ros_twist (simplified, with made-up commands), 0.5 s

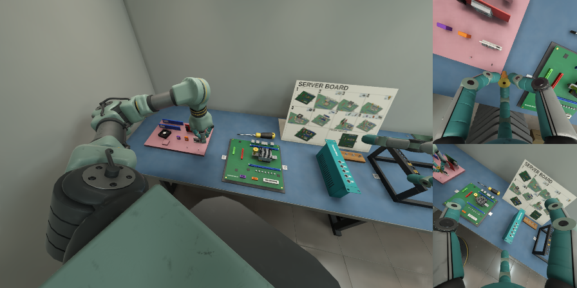R 456 -130 373, 60 53 -60, 60 -79 -11, 142, tips 0 -82 147, 71 41 147, -71 41 147. L 411 373 112, 12 4 -99, 97 -24 11, 16, tips 0 15 146, 15 -9 147, -14 -8 147. Base. Head 38 48. Camera 87 49 575, 52 41 -75, 61 -79 0

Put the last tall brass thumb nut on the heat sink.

right_twist: {linear: {x: 0.000, y: -0.001, z: 0.000}, angular: {x: 0.00, y: 0.00, z: 0.00}}
right_gripper: {position: 0.142}
right_thumb: {thumb_x: 0.000, thumb_y: 0.000, thumb_z: 0.000}
right_index: {index_x: 0.000, index_y: 0.000, index_z: 0.000}
right_middle: {middle_x: 0.000, middle_y: 0.000, middle_z: 0.000}
left_twist: {linear: {x: 0.058, y: -0.107, z: 0.005}, angular: {x: -0.34, y: -0.45, z: 1.36}}
left_gripper: {position: 0.001}
left_thumb: {thumb_x: 0.000, thumb_y: 0.000, thumb_z: 0.000}
left_index: {index_x: 0.000, index_y: 0.000, index_z: 0.000}
left_middle: {middle_x: 0.002, middle_y: 0.001, middle_z: -0.002}
cmd_vel: {linear: {x: 0.000, y: 0.000}, angular: {z: 0.000}}
head: {pan: 0.00, tilt: 0.00}
